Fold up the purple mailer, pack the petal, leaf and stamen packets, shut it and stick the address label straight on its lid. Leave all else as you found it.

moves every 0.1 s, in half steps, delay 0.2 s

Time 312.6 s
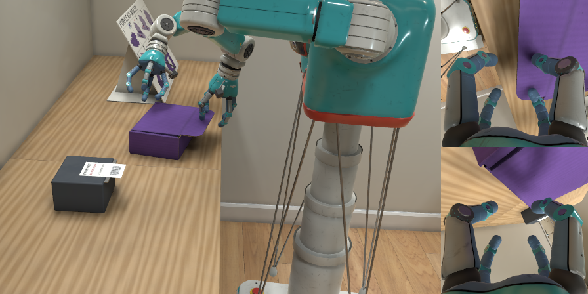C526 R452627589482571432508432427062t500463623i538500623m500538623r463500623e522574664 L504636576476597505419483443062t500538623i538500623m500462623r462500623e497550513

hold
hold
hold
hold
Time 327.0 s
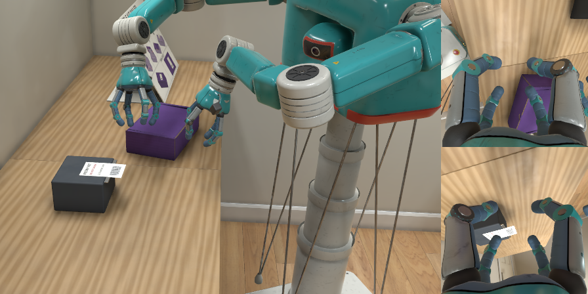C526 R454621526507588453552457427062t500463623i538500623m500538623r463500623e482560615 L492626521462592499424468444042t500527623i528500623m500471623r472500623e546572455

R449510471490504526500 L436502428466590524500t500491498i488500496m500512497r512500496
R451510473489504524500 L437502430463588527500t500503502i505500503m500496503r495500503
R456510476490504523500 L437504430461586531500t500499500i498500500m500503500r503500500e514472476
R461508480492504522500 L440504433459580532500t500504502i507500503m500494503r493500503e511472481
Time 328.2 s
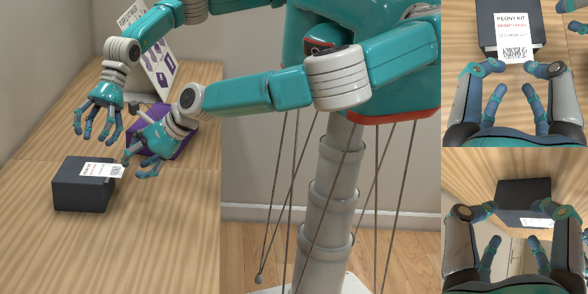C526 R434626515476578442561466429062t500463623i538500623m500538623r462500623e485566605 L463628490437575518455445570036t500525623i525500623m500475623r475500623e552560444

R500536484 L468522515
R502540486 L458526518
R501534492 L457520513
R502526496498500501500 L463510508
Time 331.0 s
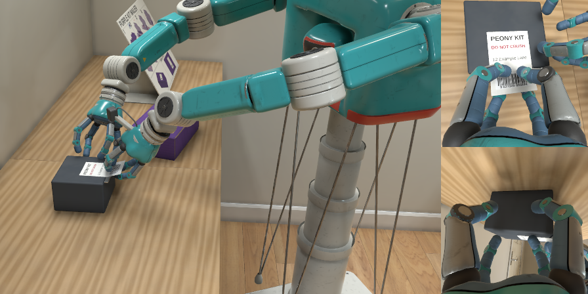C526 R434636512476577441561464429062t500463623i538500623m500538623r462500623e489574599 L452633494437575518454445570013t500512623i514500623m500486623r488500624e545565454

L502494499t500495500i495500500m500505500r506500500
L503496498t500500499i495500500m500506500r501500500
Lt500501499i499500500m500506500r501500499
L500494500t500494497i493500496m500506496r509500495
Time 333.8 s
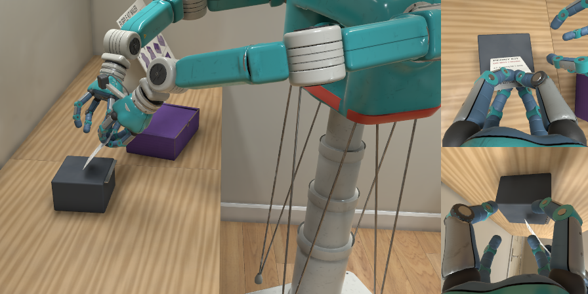C526 R434622517476578442562466429061t500463623i538500623m500537623r462500623e483563608 L448616494437575518454445570000t500506623i507500622m500494623r494500623e544555454

R514494540509500488500r510500500 L522494557507514509500
R520492561514498482500t500505500i495500500m500495500r505500500 L533494581511520514500
R526492576517496476500t500505500i495500500m500495500r504500500 L537494598514522517500i477499483m500521485
R528494585520496474500t500505500i495500500m500495500 L537496606511520517500
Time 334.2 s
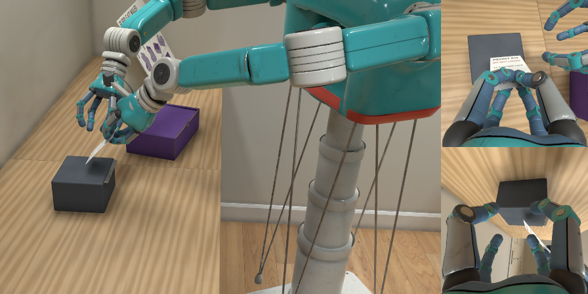C526 R436622522481582445560465427054t500467623i534500623m500534623r469500623e482561613 L451616502435572525462441571000t500506623i507500622m500494623r494500623e545556453

R528494587520496474500t500503499i495500499m500495499r505500499 L535498610507518515500
R528494587520498474500t500509497i487500496m500487496r513500496 L531498611501512514500
R528494587522498473500t500502499i496500499m500496499r503500499 L529498612497508512500e480544546
R528494587522496473500t500505499i493500498m500493498r506500498 L529496612495506507500e476528554
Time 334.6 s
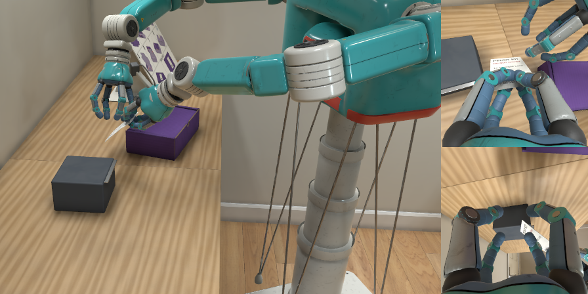C526 R442621541499591458555465424043t500472623i528500623m500528623r473500622e481557625 L458616525432562539480432571000t500506623i507500622m500494623r494500623e544565456

R528494587519496472500t500496502i505500502m500505502r494500502 L529496612494504502500e472516565
R528494587519496472500 L531498611493502495500
R527494586520496474500r494500502 L532496609491500489500
R527494583521496476500 L532494609491498482500
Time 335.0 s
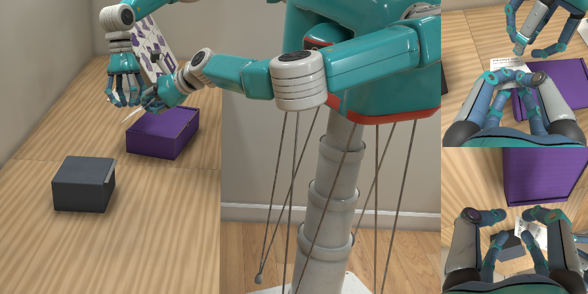C526 R448621560519594472550466420036t500475622i524500622m500524622r476500621e481555633 L464616549431560540485435574000t500506623i507500622m500494623r494500623e538569470

R526494579520498477500 L532494605491498479500
R522494564515498480500 L529494589492498481500
R516496543512498486500 L522496564494498487500i477499483m500520486r524499483
R508496519 L510496533497498492500
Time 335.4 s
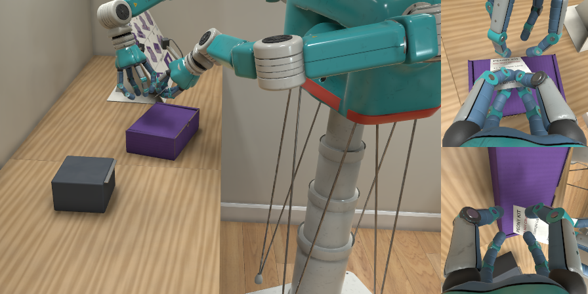C526 R454620578536592486545469416042t500472623i528500623m500527623r472500623e482554639 L471616572440572535476442578000t500506623i506500622m500494623r494500623e533566491

Li478500484r524499483
R501498502
R503498500500500500500 L503498500
hold
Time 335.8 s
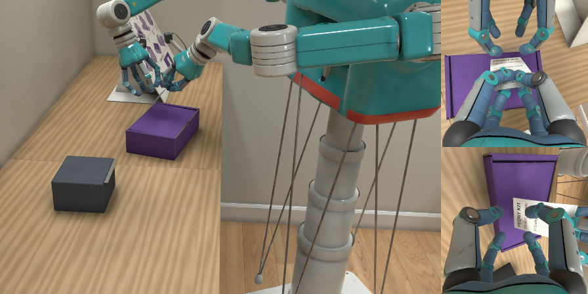C526 R456620582541591490545470416042t500472623i528500623m500527623r472500623e482554640 L473615578443576532472445579000t500506623i507500622m500494623r494500623e533565496

hold
R506504495 L496520495505502496500r524499483
R514510489 L494544492507504492500r525499483
R522518486 L504552492503504495500r525499483
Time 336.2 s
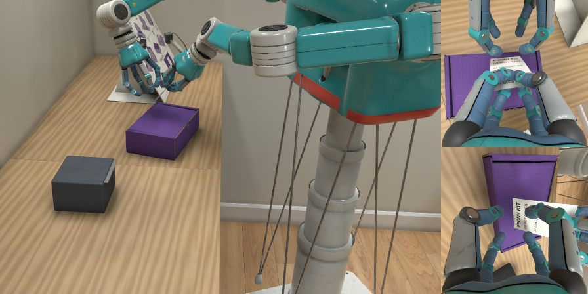C526 R456620582541591490545470416042t500472623i528500623m500527623r472500623e482555639 L473616579443575533472445579000t500506623i507500622m500494623r494500623e533566495

R529524485 L518548494r524499483
R531526488 L522544496r524499482
R529524492 L519538495r525499482
R523518494 L516532498r525499482
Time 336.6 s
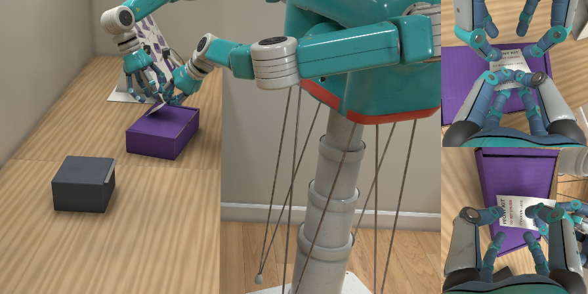C526 R461625579541591490545470416042t500472623i528500623m500527623r472500623e482557639 L475627577446576536472444578000t500506623i507500622m500494623r494500623e534573494

R518514496 L512526499r524499482
R510518500 L508514501r524499482
R506524501 Lt500483489m499520487r524499482
R503522500 Lm499520487r524498482
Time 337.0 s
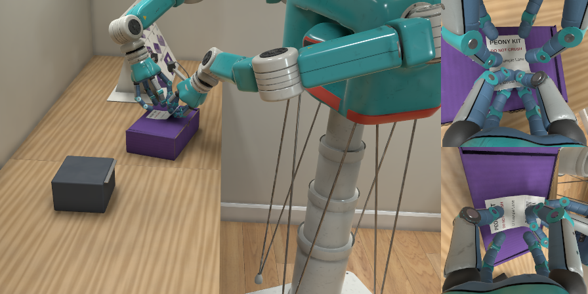C526 R465630578541591490544471415042t500472623i528500623m500527623r472500623e482559640 L477635576446576536472444578000t500506623i507500622m500494623r494500623e536577493

R500518500 Lr525498482
Lm499520486r525498482
R503510500r498500501 Lt500481487i475500481m499523483r527498479
Rt500497501 Lt500479484i473500478m499526480r530498475
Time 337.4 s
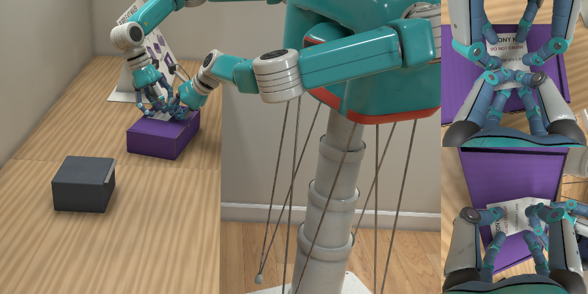C526 R465633578540591490545471415039t500474622i528500623m500527623r474500622e482561639 L477635576446576536472444578000t500506623i507500622m500494623r494500623e536577493

Rt500496502r497500502 Lt500481487i475500482m499523484r527498479
Lt500485490i480500486m499519487r523499484
Rt500495502r496500502 Lt500495497i493500496m500507496r508499495
Rt500494502r495500502 Lt500501500i501500500m500499500r499500500
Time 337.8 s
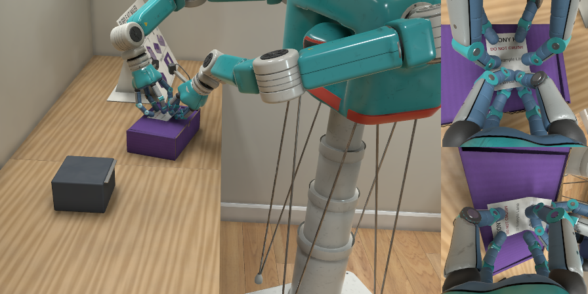C526 R465633578540591490545471415039t500475622i528500623m500527623r474500622e482561639 L477635576446576536472444578000t500505623i506500622m500494623r494500623e536577493

Lt500502500i502500500m500498500r498500500
Rt500493502r494500502 Lt500503500i503500500m500497500r497500500
Lt500504500i504500500m500497500r496500500
Lt500512500i511500500m500490500r486500500
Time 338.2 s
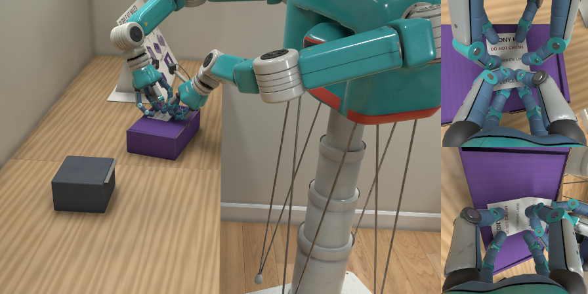C526 R465633578540591490545471415039t500475622i528500623m500527623r474500622e482560639 L477635576446576536472444578003t500508623i509500623m500491623r493500624e536577493

Rt500492503r493500503 Li509500500m500490500r484500499
Rt500491503m500501500r492500503 Li509500501m500488500r483500499
Lt500502500i510500502m500488501r486500500
Rr491500503 Lt500501500i510500502m500489501r498500501
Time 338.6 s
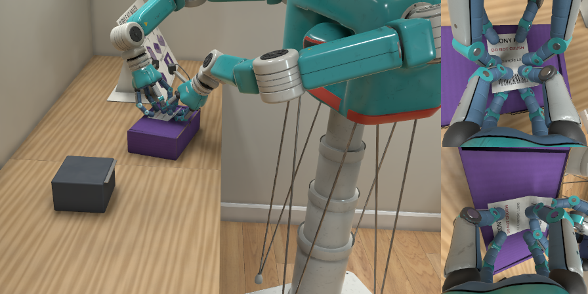C526 R465633577540591490544471415039t500474622i528500623m500526623r474500623e482561639 L477635576446576536472444578019t500519623i513500621m500487622r483500622e536577493

Rt500490503m500503501 Li511500502m500489502r503500501
Rr490500502 Li511500503m500489503r505500501
Rt500489502m500504501 L499500496i511500503m500489503
R505512503t500489502r490500502 Li511500503m500488503
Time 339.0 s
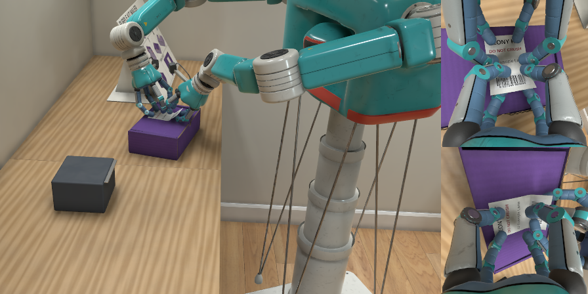C526 R465633577540591489544470415038t500474623i528500623m500526622r474500623e482561639 L478634577446576536473444578023t500520623i516500621m500483621r478500623e536577494

Rr490500502 L499498496i511500503m500488504
Rm500505502r490500502 L501496494i511500503m500487504
Rt500489503r489500502 L504494492i511500503m500487504
L507490492m500488504
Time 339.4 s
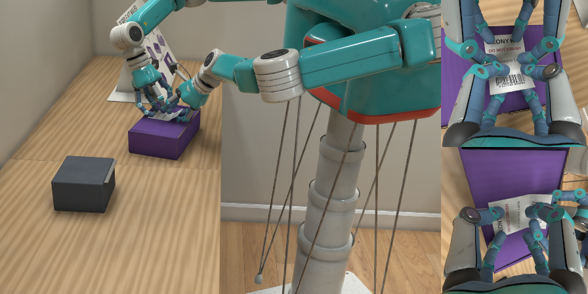C526 R465633577540591489544470415041t500473623i528500623m500527623r473500623e482561639 L478634577446576536472444578025t500520623i519500622m500482622r480500623e536577493

L511484491500500500500
L517478492m500494502e496484482
Rm500499499 L528470491i502500501m500503500
Rm500497499 L542462492i495500499m500508498
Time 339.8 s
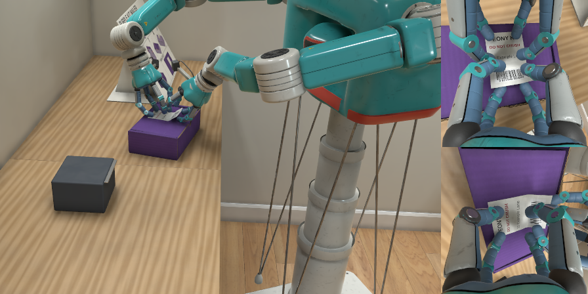C526 R465633577540591489545471415046t500472623i528500623m500531624r472500623e482560639 L481631575446576536472444578035t500520623i527500625m500471625r480500623e535575490

L554452488i492500498m500509498
L560452486
L541468491
Rt500489502
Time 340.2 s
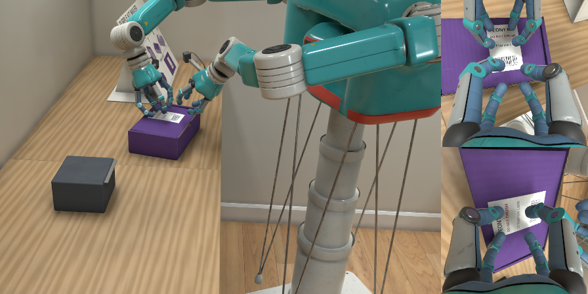C526 R465633577540591489545471416043t500472623i528500623m500529624r472500623e482560639 L491623573446576536473444578029t500520623i523500624m500478624r480500623e535571483

L501500502i499500500
hold
hold
Rt500490503 L500498500
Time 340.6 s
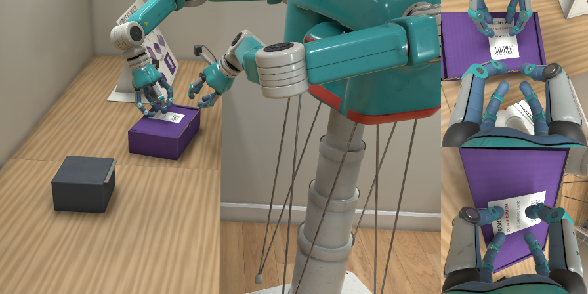C526 R465633577540591489545471416043t500472623i528500623m500529623r472500623e482560639 L494621572446576536472444578027t500520623i521500623m500480624r480500623e535571482

R504508505502500503500
R507500505504500515500
R508494504507500525500t500491502
R510492503509500531500
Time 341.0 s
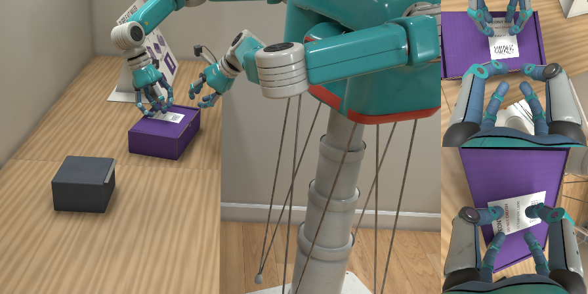C526 R465633577537592490546473415044t500471623i528500623m500529623r471500623e482559640 L494621572446576536472444578027t500520623i520500623m500480624r480500623e535571482

R512496499509500534500t500500499r498500501
R512502499508500537500t500507499r506500499
R510512500508500532500t500508498r508500498
R506516501504500522500t500506499r507500498
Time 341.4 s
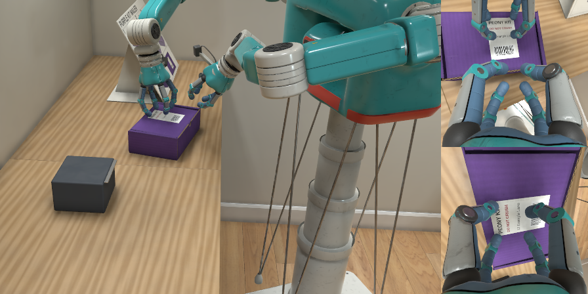C526 R466633577514599497550490414051t500465625i528500623m500529623r464500625e482553642 L494621572446576536472444578027t500520623i520500623m500480624r480500623e535570482

R503516500501500512500r504500499
R503514500r502500500
R504516502
Rt500501500r502500501
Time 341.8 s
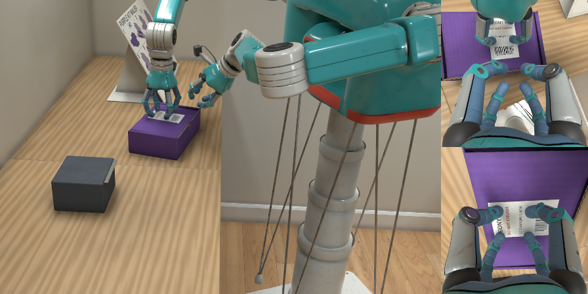C526 R467635577499600499551500414044t500471623i528500623m500529623r471500623e482552642 L494621572446576536472444578027t500520623i520500623m500480624r480500623e535570482

R504506502m500499500
R502492503
R508482501t500501500
R516476498
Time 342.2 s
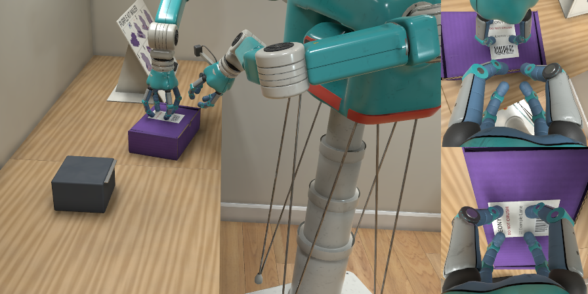C526 R467635577499600499550500414043t500472623i528500623m500528623r471500623e482552642 L494621572446576536472444578027t500520623i520500623m500480624r480500623e535571482

R525486496502500499500
R526500495r500500499
R522512496
R512518499r499500500
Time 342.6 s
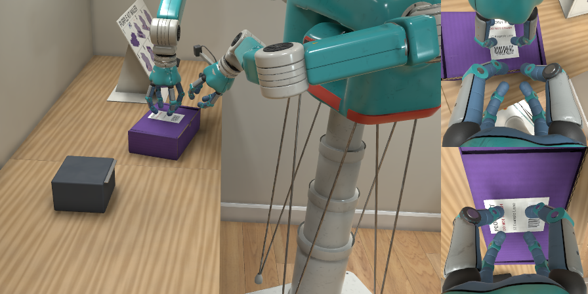C526 R470632576500600500551500414042t500472623i528500623m500528623r473500624e482551642 L494621572446576536472444578027t500520623i520500623m500480624r480500623e535570482

R504520499r499500500
R500516500e498504491
R503514500t500499500e499504496
Rr498500501e499506496
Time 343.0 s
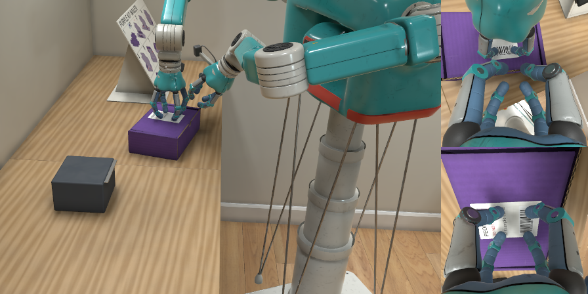C526 R472635576500600500550500414042t500473623i528500623m500528623r474500622e482552641 L494621572446576536472444578027t500520623i520500623m500480624r480500623e535571482

R501514502
Rm500501500r497500502
hold
hold
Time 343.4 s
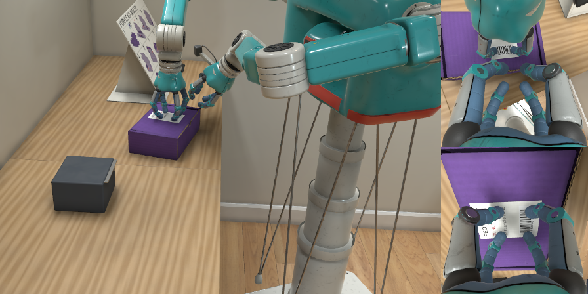C526 R472636576499600500550501414042t500472623i528500623m500527623r474500622e482551640 L494621572446576536472444578027t500520623i520500623m500480624r480500623e535571482

R502492503t500499501r496500502 L504494499
R505466506 L510488497
R510432523 L519480495
R519410544t500501500r501500500 L528476496
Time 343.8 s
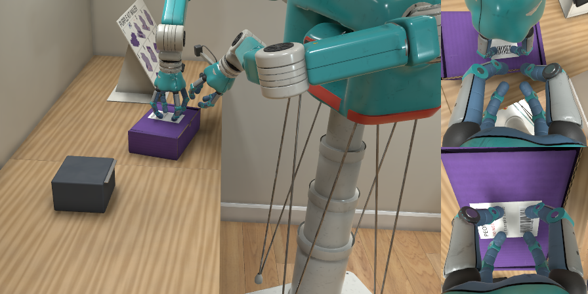C526 R472634576500600500550501414043t500471623i528500623m500528623r471500623e482550641 L495620571446576536472444578027t500520623i520500623m500480624r480500623e535570481

R526404556 L529476495
R529406559 L525478496
R524422550 L519482495
R518442539 L516486498
